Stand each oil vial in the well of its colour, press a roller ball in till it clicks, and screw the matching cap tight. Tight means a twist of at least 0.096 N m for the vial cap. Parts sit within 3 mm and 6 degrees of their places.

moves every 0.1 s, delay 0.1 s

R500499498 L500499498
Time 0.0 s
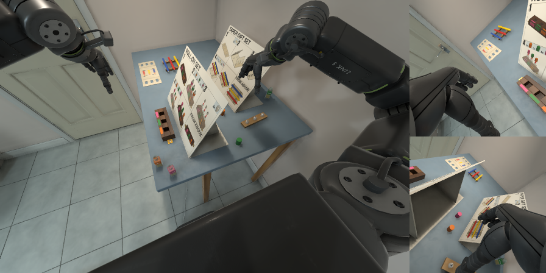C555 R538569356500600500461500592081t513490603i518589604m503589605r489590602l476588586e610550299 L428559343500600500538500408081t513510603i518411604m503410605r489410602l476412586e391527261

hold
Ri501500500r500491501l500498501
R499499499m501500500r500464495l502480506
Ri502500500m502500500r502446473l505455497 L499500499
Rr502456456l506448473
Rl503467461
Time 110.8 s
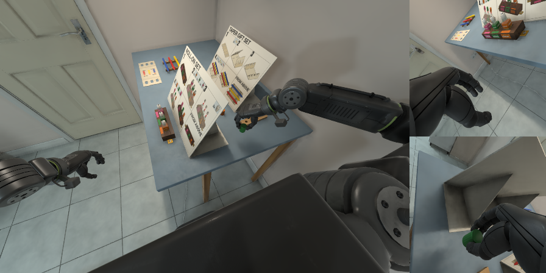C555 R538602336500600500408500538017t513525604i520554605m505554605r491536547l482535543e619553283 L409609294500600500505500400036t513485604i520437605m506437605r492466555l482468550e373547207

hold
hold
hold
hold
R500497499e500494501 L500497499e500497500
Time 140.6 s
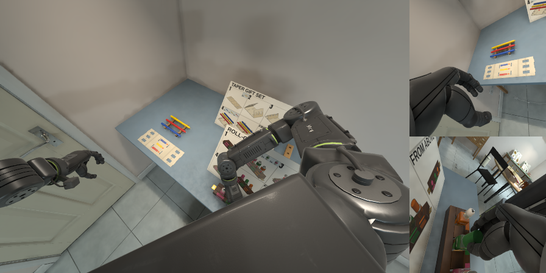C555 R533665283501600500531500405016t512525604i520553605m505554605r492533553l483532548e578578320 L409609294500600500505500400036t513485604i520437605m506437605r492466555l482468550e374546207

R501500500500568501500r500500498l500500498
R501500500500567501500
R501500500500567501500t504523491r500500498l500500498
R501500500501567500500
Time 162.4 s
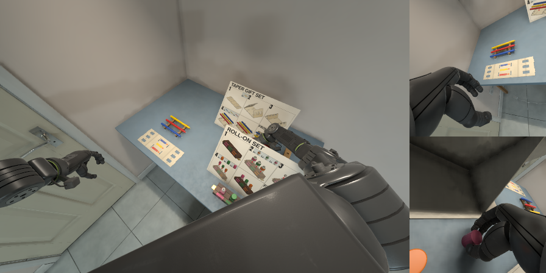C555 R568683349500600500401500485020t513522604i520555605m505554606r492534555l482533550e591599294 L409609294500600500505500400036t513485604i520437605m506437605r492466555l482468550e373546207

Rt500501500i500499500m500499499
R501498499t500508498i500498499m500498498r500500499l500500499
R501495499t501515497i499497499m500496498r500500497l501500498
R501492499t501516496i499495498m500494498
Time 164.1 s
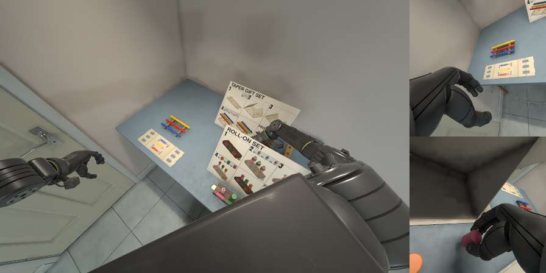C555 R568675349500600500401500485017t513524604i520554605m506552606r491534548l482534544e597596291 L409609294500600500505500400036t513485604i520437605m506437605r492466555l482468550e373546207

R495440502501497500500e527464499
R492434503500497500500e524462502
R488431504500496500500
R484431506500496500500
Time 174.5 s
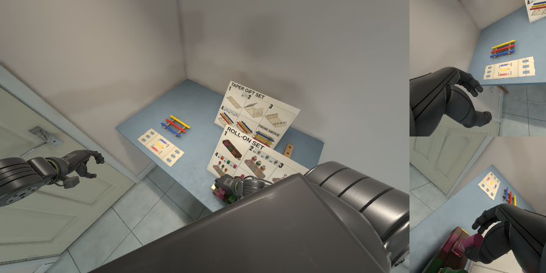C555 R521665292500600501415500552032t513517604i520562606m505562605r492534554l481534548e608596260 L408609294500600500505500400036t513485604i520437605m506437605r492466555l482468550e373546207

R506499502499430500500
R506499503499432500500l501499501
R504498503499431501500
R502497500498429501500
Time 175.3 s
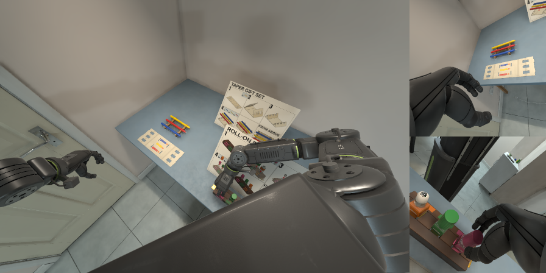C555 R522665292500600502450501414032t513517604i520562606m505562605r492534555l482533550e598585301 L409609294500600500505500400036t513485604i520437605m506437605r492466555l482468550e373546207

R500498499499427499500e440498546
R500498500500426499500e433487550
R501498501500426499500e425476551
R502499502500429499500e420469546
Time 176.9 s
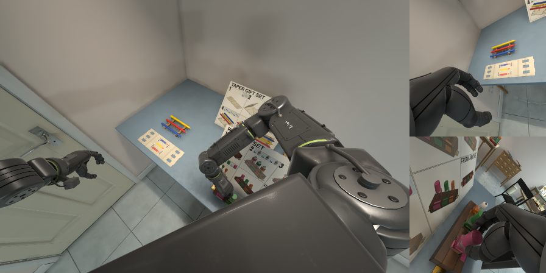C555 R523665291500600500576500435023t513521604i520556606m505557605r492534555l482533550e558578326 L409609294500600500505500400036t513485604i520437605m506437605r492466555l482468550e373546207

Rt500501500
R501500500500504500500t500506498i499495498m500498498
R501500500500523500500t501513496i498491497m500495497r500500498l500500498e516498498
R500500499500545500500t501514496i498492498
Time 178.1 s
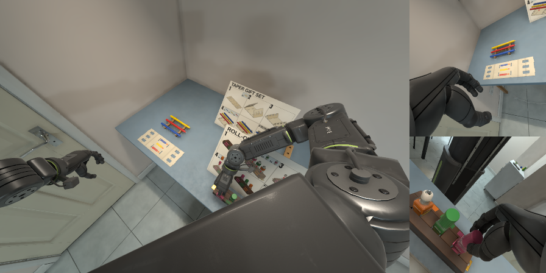C555 R522665292501600501441501419016t512524604i520552606m505553605r492534550l482533545e589575315 L409609294500600500505500400036t513485604i520437605m506437605r492466555l482468550e373546207

R500500499500566502500e540506457
R500500498500562502500r500501499l500501499
R502500498500561501500
R502500499501562501500
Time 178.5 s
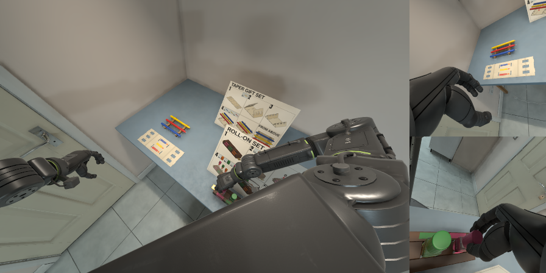C555 R522665292502600500402501480016t512523604i520552606m506552605r492534548l482534543e602576303 L409609294500600500505500400036t513485604i520437605m506437605r492466555l482468550e373546207

R502500500501565501500
R501500501502569501500t504517495m499493497r499501499l500501500
R501500501502572501500
R501500501503574500500
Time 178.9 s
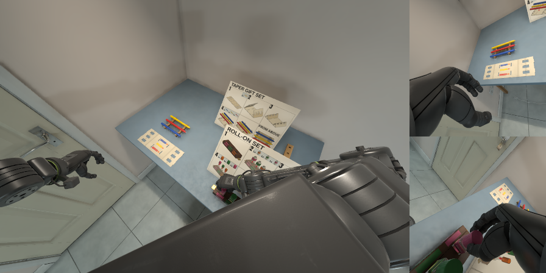C555 R522665292501600498413502549016t512523604i520552606m505552605r492535548l482535543e609584285 L409609294500600500505500400036t513485604i520437605m506437605r492466555l482468550e373546207

R501500500502574500500
R501499500502574500500e463559422
R499499499502572500500e442559393
R500499499501569499500e416551366
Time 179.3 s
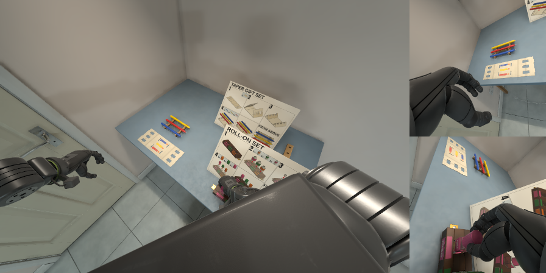C555 R521665293499600499476500597016t512523604i520552606m505552605r491535547l482535543e603601266 L408609294500600500505500400036t513485604i520437605m506437605r492466555l482468550e373546207

R503500497500564498500e391533362
R506501496500549497500e402515396
R506501496500529497500t506518495r500501499e435503441
R504501498500513498500e470499476
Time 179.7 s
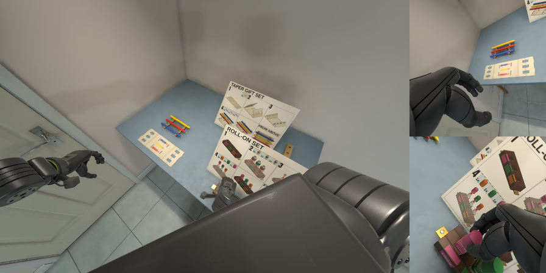C555 R522665293499600500540501591016t512523604i520552606m505552605r491535547l482535543e575614227 L409609294500600500505500400036t513485604i520437605m506437605r492466555l482468550e373546208

hold
hold
hold
Rt502517495i498489496m500494498
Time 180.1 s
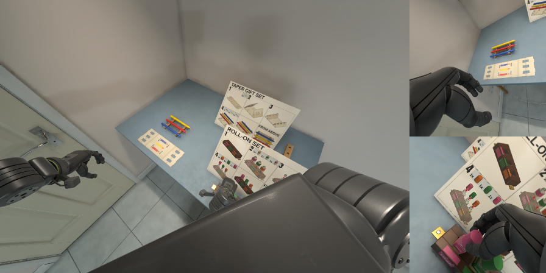C555 R522665292500600500546500589016t514524604i520553606m505552605r491536547l482535543e568614220 L409609294500600500505500400036t513485604i520437605m506437605r492466555l482468550e373546208

hold
hold
Rt501509498i499494499m500497499
Rt501500500i500500501m500500499e493499494
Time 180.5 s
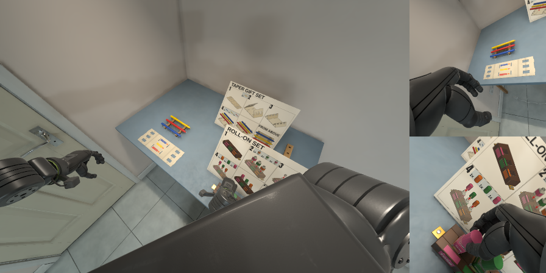C555 R523665292500600500547500589016t513523604i520553606m505552605r491536547l482535543e568614220 L409609294500600500505500400036t513485604i520437605m506437605r492466555l482468550e373546208

Rt501499500i500501500m500501500
R501500499500496500500t501499500i500502500m500502500e495497491
R501500499500477500500t500498500i500502499m500502500e525493503
R501500500500456500500t500498500i500503500m500503500
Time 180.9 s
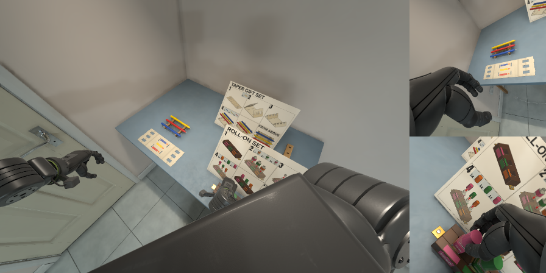C555 R522665292500600500545500590020t514522605i520555607m505554605r491536547l482535543e567613218 L409609294500600500505500400036t513485604i520437605m506437605r492466555l482468550e373546208

R501500500500438500500t500494500i499508499m500507500r500499503l500499502e585480545
R502500500500430501500t499495500i499507499
R502499500500428501500t499498500i500504499r500498506l501498505
R501499499499427501500t499500500m501502500r500500503l500499503e576458601
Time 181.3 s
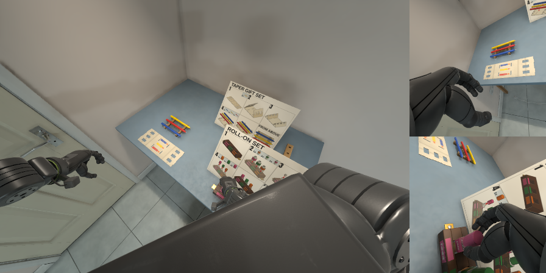C555 R522665293501600500480500598032t513517605i520562605m505560605r491535550l481534545e587609229 L409609294500600500505500400036t513485604i520437605m506437605r492466555l482468550e373546208

R500499499499427501500r500500503l500500503
R500499498499427501500r500500502l500500501
R502499499499428501500l500500501
R504499500499429500500l500500501
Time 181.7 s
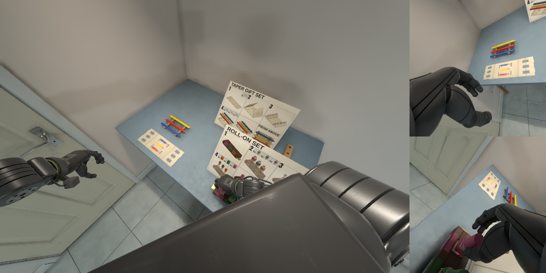C555 R521665291501600501415500552032t513517605i520562605m506562605r491535554l482533548e608596261 L408609294500600500505500400036t513485604i520437605m506437605r492466555l482468550e373546207

R506499502499431500500r500500501
R507499503499433500500l501500501
R505498503499433500500
R502497501498431501500r500499501
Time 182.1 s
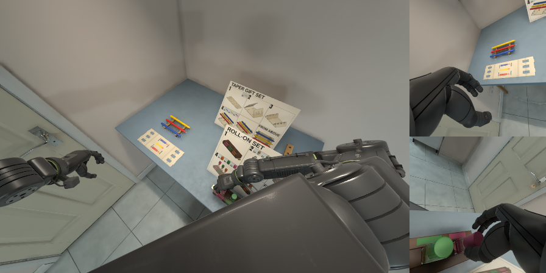C555 R522666291502600501403502477032t513517605i520562605m506562605r491534555l482533549e607583290 L409609294500600500505500400036t513485604i520437605m506437605r492466555l482468550e373546207

R499497499498428501500
R499497498497427501500
R499498498498426501500
R500498499498427500500e449512536
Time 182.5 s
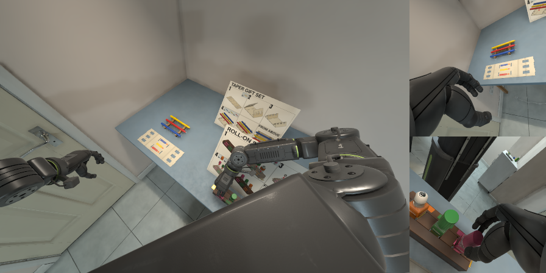C555 R522665292500600501448501415032t513517605i520562605m506562605r491534556l482533550e597585302 L409609294500600500505500400036t513485604i520437605m506437605r492466555l482468550e373546207

R500498499499427500500e440500544
R500498500500427499500e432486551
R501499500500427499500e423476551
R502499501501428499500e417468547
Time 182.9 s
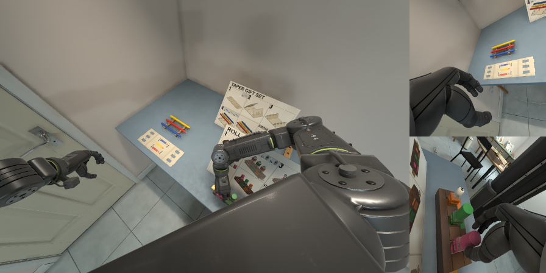C555 R522665291498600500526500404032t513517605i520562605m506562605r491534556l482533550e580587314 L409609294500600500505500400036t513485604i520437605m506437605r492466555l482468550e373546207

R503499502501445498500e432472533
R504498503501467498500
hold
hold
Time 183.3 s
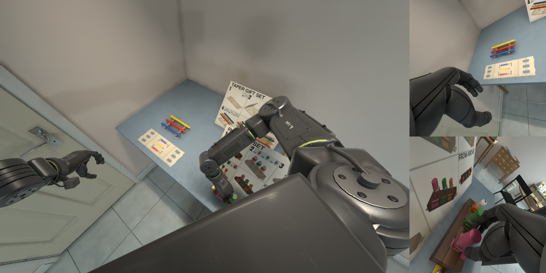C555 R523665291499600500575501433032t513517605i520562605m506562605r491534556l482533550e560579326 L409609294500600500505500400036t513485604i520437605m506437605r492466555l482468550e374546207

hold
hold
hold
Rt500502500i500499500m500499500
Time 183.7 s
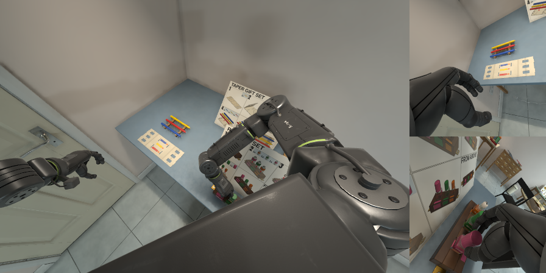C555 R522665292500600500576500435032t513517605i520562605m506562605r491534556l482533550e557578327 L409609294500600500505500400036t513485604i520437605m506437605r492466555l482468550e373546207

Rt500508500i500493500m500493500e495495503
Rt500512500i500488500m500488500
R501500499t500511500i500488500m500489500e491493504
Rt500506498i499498499m500498499e493495503
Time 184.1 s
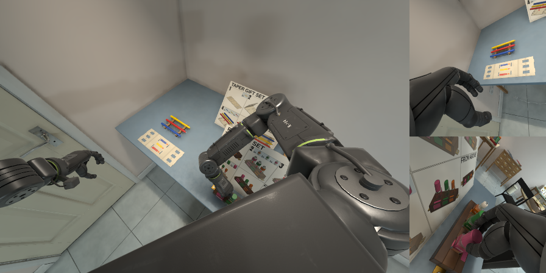C555 R523665291500600500576500435019t513523605i521555606m506554606r491534556l482533550e557577327 L409609294500600500505500400036t513485604i520437605m506437605r492466555l482468550e373546207

R501500499500504500500t502516494i498496498m499497497r500500498l500500498
R501500499500523500500t503525489i498492496m499493495
R501500499500544500500i498489496m499490495r500500497
R501500499500562500500t503522491i498486495m500488495l501500498
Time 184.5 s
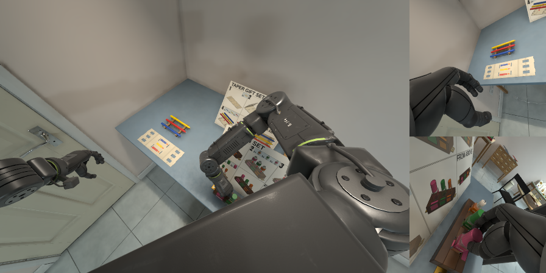C555 R523665291500600500567500426016t512527604i520556605m505555605r492533554l482533548e557576328 L409609294500600500505500400036t513485604i520437605m506437605r492466555l482468550e374546207

R501500500500569500500t503521492i498485495r500500498
R501500500500572500500r500500498l501500498
R501500501500573501500r500500498l500500498
R501500500500573501500
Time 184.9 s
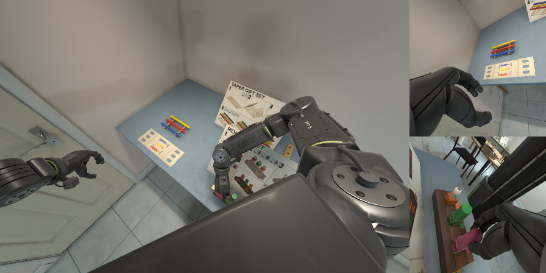C555 R522665291501600500498500400015t511527604i521555605m506554604r492533551l483533546e574576323 L409609294500600500505500400036t513485604i520437605m506437605r492466555l482468550e373546206

R501500501500573501500t506523491i497487496r500500498l500500498e552491470
R502500500500572500500
R501500500500570501500
R500500498500566501500r500501499l500501499e542509455
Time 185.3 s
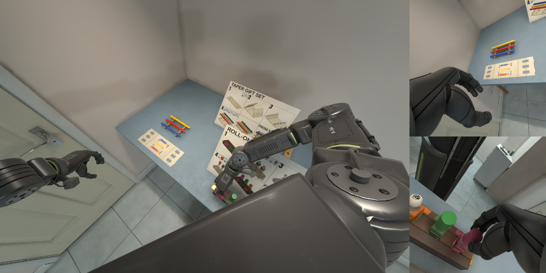C555 R522666292502600501426502433015t511526604i521555605m506554604r492533549l482533544e592574314 L409609294500600500505500400036t513485604i520437605m506437605r492466555l482468550e373546207

R500499497500561502500
R502500497500559501500
R502500499501561501500
R502500500501564501500t507523491r500501499l500501499
